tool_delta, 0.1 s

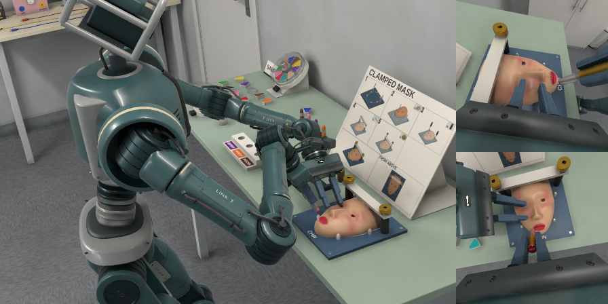R 111 910 1420, 40 90 16, 39 -1 -92, 15. L 174 962 1466, 23 68 -69, -96 2 -29, 26. Base. Camera 1024, -5 47 88, 99 11 0

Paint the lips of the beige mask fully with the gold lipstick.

R494507480500500500485 L496501503499499499500 B500500500
